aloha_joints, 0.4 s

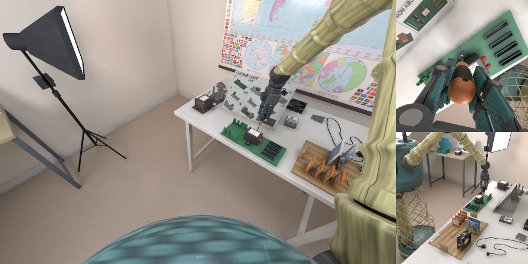R joints 138 15 -7 96 -10 -40 89, 771 -414 201, 1 0 -100, -99 12 -1, 31. Torso joints 800. Camera 132 -6 730, 70 -4 -72, -5 -100 0
[2.405, 0.262, -0.120, 1.675, -0.173, -0.698, 1.553, 0.28, 0.800]

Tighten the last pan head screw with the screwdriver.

[2.482, 0.264, -0.115, 1.673, -0.192, -0.776, 1.501, 0.19, 0.801]
